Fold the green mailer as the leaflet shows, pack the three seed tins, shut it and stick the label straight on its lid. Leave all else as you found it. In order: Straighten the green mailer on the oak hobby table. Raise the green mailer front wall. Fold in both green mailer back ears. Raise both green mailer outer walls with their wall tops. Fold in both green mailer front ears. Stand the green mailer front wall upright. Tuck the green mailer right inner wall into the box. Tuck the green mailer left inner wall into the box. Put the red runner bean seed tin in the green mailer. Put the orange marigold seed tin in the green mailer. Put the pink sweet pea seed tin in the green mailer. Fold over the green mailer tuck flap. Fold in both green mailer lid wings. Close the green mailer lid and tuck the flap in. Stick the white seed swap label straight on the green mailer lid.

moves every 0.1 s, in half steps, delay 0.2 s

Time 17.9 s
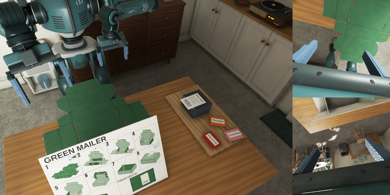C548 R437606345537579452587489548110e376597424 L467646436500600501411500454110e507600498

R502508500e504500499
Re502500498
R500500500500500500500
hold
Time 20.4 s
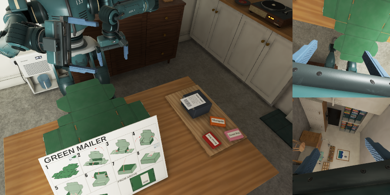C548 R470575363598495480503408539110e367614417 L467646436500600501411500454110e507600498

R454446496553494440500e475536495
R448462485559494445500e475532495
R446484474564496450500e472532496
R448504465569498455500e472530498
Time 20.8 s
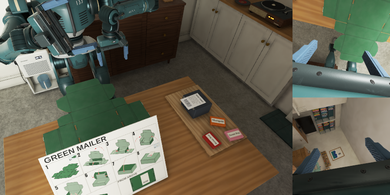C548 R463561365587458476458410506110e361621416 L467646436500600501411500454110e507600498

R455530462571496462500
R463554462574496468500
R470574467577498475500e473528501
R480596477579496484500e473524501
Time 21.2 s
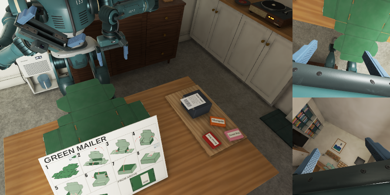C548 R452562358572448454431437464110e355628415 L467646436500600501411500454110e507600498

R488614487579496492500e471524502
R493626503578496500500
R498634520574494505500
R498638538571494511500
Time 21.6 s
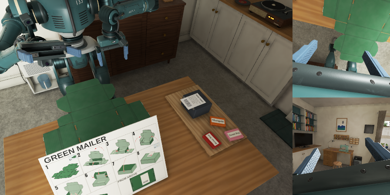C548 R446581353567473431426477437110e349634415 L467646436500600501411500454110e507600498

R497638554569492514500
R492634566565492520500
R486626577561490523500
R480614586556490526500e477506503
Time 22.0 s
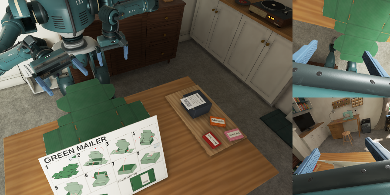C548 R446611361571516431429509430110e343638416 L467646436500600501411500454110e507600498

R475604589550488527500
R472590586543488527500
R470580584539488527500
R467568579535490526500
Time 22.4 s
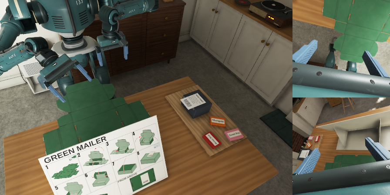C548 R441636379568554451431526432110e338641417 L467646436500600501411500454110e507600498

R467556571530490523500
R469544561525490519500
R473532550519492516500
R477524540516494513500
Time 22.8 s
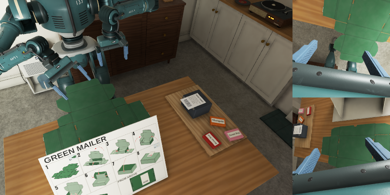C548 R434652396559576473431531434110e335643418 L467646436500600501411500454110e507600498

R484518529510494510500
R490512516507496506500
hold
R500500502
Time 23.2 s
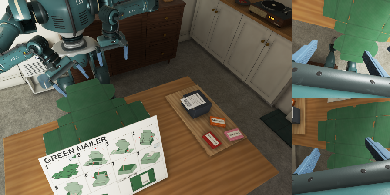C548 R429657406552584486431532434110e333644419 L467646436500600501411500454110e507600498

hold
hold
R520516492500500502487 L500526498493502503487
R538534485500500502473 L499550496485506503473
R546544485 L501560494483508505500
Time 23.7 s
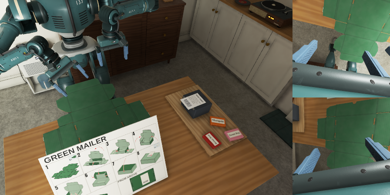C548 R429658406552585487432532435110e333644419 L467646436500600501411500454110e507600498

R546542487500500500471 L501558494483506505475
R544540485 L499558494483506505500
R544540485498500498476 L499558494481508504480
R544542485 L499556494481508504500e517526524
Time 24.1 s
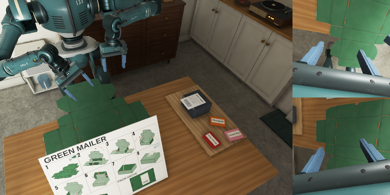C548 R438666404551585488431531434081e341647419 L467657435497599489409492459077e512607502

R544542485500502500480 L499554496483506505483e515526524
R544540485 L499554496483506505500
R546540485500500500482 L499556496483506505482
R544540487 L499554496483506505500
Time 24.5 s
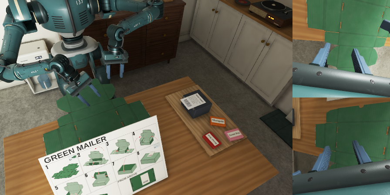C548 R447675400551585487431532435049e348651420 L466670434492597476408484465048e516614507

R544540487498500500483 L498552498483508505482
R544540485 L498552498483508505500
R544542485500500500485 L498552498483506505486
R544542485e544498513 L498552498483506505500
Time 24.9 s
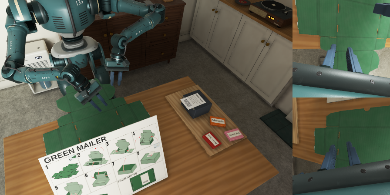C548 R457684397551585487431532435022e358653422 L466681433487593464407477473021e518622512

R542546486498500498491 L498556498483506505491
R531564490 L498572500487506503500
R518584493500502500500 L498586500493504503500
R509576496 L500578498e493532496
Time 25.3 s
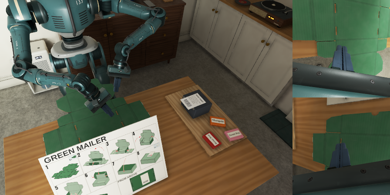C548 R467693394551585487432532434000e367653425 L465693433482587454406470481000e520630517

R502558498 L500560500498500500500
R498544500 L500544500
R500534500 L500536500
R500520500 L500520500
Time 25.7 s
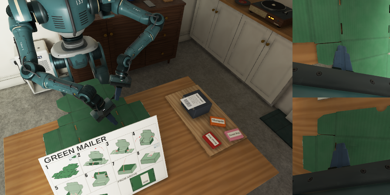C548 R469709393551585487431532435000e372658429 L465709433480585451406469484000e518637517

hold
hold
hold
R500504500 L500504500
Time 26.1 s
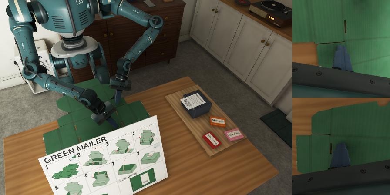C548 R469714393551585487431532435000e373660431 L465714433480585451406469484000e517640516

R500508500 L500508500
R500508500
L500502500
hold
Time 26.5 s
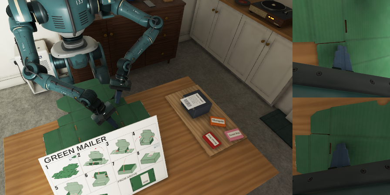C548 R469715393551585487431532435000e373660431 L465715433480585451406469483000e517641516

hold
R502504500 L500506500
R502508500 L500510500
R500508500
hold
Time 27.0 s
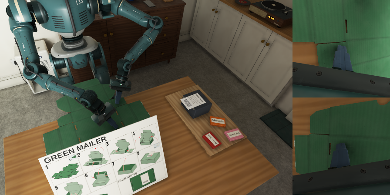C548 R469716393551585487431532435000e373660431 L465716433480585451406469483000e517641516

hold
L500506498
L500510498
L500510498
hold
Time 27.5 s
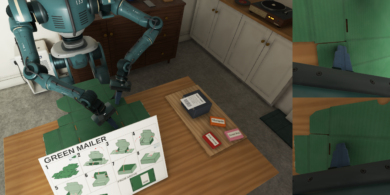C548 R469716393552585487431532435000e373661431 L465716433480585451406469484000e517642516

hold
R474508488 L522510482
R449508479 L540510467
R431512479 L545510458
R429512489e428510485 L533512458
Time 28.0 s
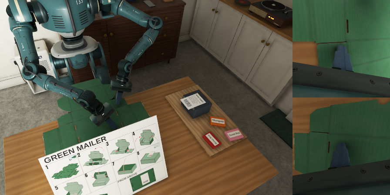C548 R466716392552584486431532435000e372661431 L467716431480584450407468484000e517641516

R427512499 L523512458
R427512509 L510512461e486498468
R426512519 L499510467
R428512524 L490512467
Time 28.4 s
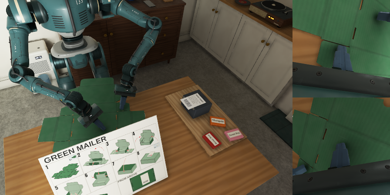C548 R452716390553584486432532435000e357663428 L472716423480585451407468484000e515640512

R430512522 L485510454
R433512519 L484510441
R440512512 L484512431
R452512506 L482512429
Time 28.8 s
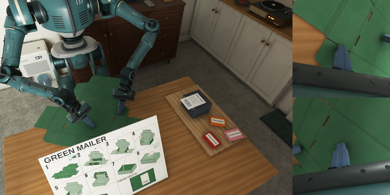C548 R438716395553584486431532435000e341665429 L470716415480585451406469484000e512640505

R460512504 L482512431
R467512503 L482512431500500502500
R469512510 L476512430
R468512518 L467512434
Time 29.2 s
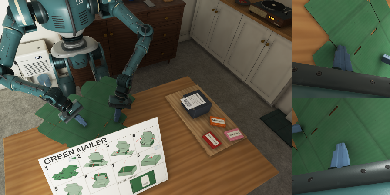C548 R429716396552584486431532435000e331665430 L467716401481585451406469483000e503642494

R467512532 L457510442e435508452
R471512543 L449512452
R474512556 L441512467
R477512563504498503500 L440512483
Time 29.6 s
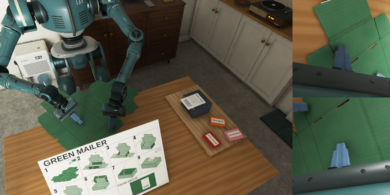C548 R423716400552584486431532435000e324664432 L460716388480585451406469484000e491644484

R485512544 L457512491
R494512521
hold
hold
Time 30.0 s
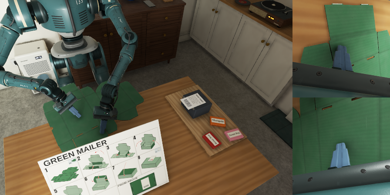C548 R419716409552584486431531434000e318665435 L451717384481585450406469484000e483645479

L503470515
L512438531e559454519
Re501496496 L533446556
L546480583
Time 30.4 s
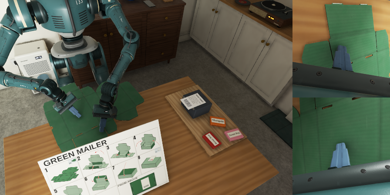C548 R419716409552584486431532434000e318665435 L451712387480585451406469484000e485643480

L554498595
L554500595
L553500597
L553500597e562482586
